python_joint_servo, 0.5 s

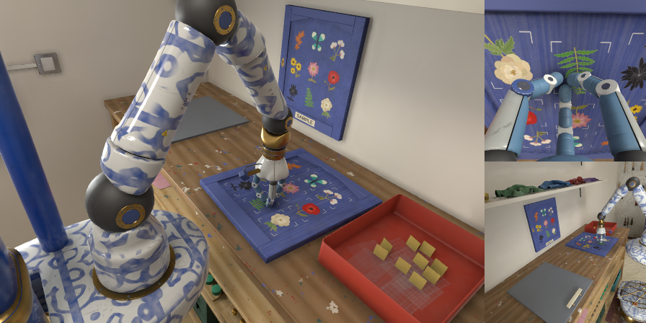R joints 0 27 8 119 -5 35 -46, 456 48 31, 0 1 -100, 55 84 1, 8, tips 0 -12 148, 10 6 146, -10 6 147. Torso joints 494. Base. Camera -29 -462 593, 51 68 -53, 81 -59 3
arm.servo_j([0.007, 0.464, 0.141, 2.069, -0.090, 0.612, -0.800])
arm.gripper.move(0.008)
arm.move_thumb(0.000, -0.012, 0.148)
arm.move_index(0.010, 0.006, 0.146)
arm.move_middle(-0.010, 0.006, 0.147)
torso.move(0.494)
base.move(0.000, 0.000, 0.000)

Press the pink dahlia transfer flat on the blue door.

arm.servo_j([-0.002, 0.580, 0.141, 1.794, -0.095, 0.769, -0.805])
arm.move_thumb(0.000, -0.011, 0.147)
arm.move_middle(-0.010, 0.005, 0.146)
